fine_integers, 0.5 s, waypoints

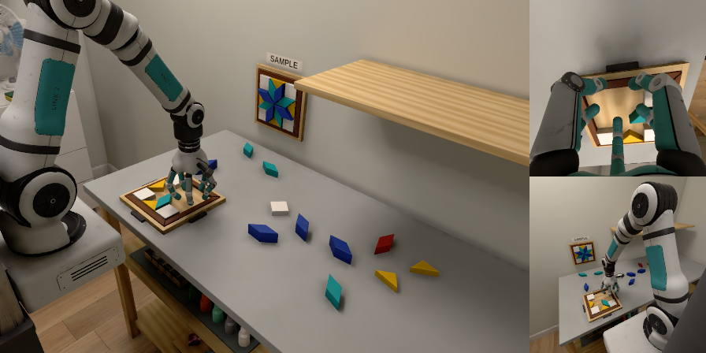R 465 55 64, 0 1 -100, -47 89 1, 64, tips 0 -39 147, 37 -12 146, 23 32 147, -24 33 147, -37 -12 146. Base. Camera -114 -735 722, 64 56 -52, 68 -73 4
46514,5536,6358,7525,-30476,-139,6357,0,-3906,14664,3709,-1218,14645,2303,3193,14657,-2412,3306,14671,-3722,-1193,14633,0,0,0

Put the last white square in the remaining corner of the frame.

59907,-7902,6391,11426,-29299,-25,6348,0,-3971,14660,3823,-1261,14641,2328,3206,14651,-2407,3222,14669,-3847,-1222,14630,-6,-4,0
